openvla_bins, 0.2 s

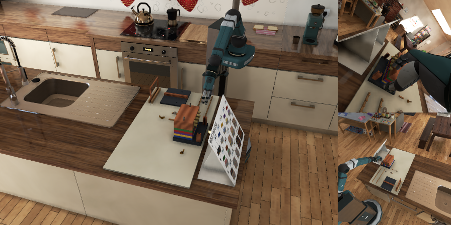R 229 -77 1859, -7 87 48, -40 42 -81, 58, tips 15 11 125, 21 84 126, 4 84 125. Base. Camera 1227, -2 -81 -59

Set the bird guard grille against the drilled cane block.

121 118 141 114 162 130 100 128 132 128 128 122 128 128 122 128 128 128 128
